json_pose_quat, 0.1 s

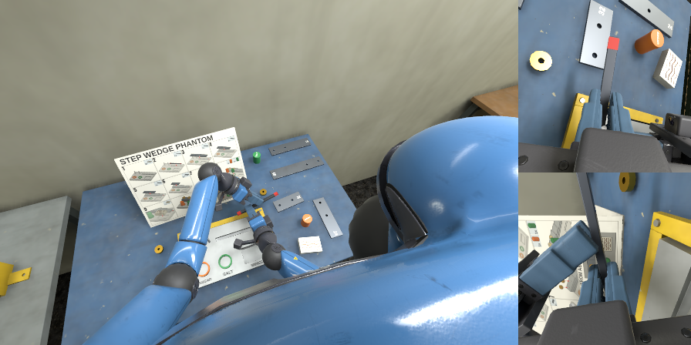R 410 -167 83, 92 -8 -38, -39 -11 -91, 8. L 421 -209 101, -36 -57 -74, -92 9 38, 12. Base. Head -29 56. Camera 93 -34 832, 49 -27 -83, -48 -88 0
{"right": {"position": [0.410, -0.167, 0.083], "rotation": [0.343, -0.605, 0.571, -0.436], "gripper": 0.008}, "left": {"position": [0.421, -0.209, 0.101], "rotation": [0.355, 0.672, -0.646, 0.076], "gripper": 0.012}, "base": [0.000, 0.000, 0.000], "head": [-0.500, 0.972]}

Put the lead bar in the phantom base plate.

{"right": {"position": [0.409, -0.167, 0.084], "gripper": 0.022}, "left": {"rotation": [0.355, 0.672, -0.646, 0.077], "gripper": 0.000}}
